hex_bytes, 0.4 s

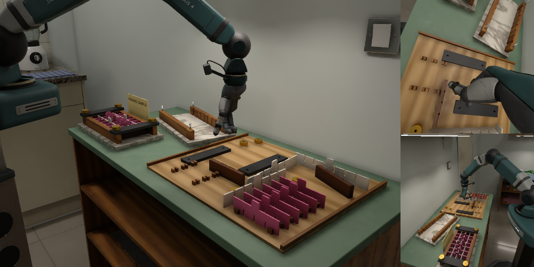R 82 319 913, 9 80 -59, -14 60 79, 0, tips 56 50 114, 20 42 116, 5 40 110. Base. Camera 1254, 0 33 94, 100 1 0

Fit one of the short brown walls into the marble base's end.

80F6FBA9D80E56A4B9FFF800800800800800800800800800800800800
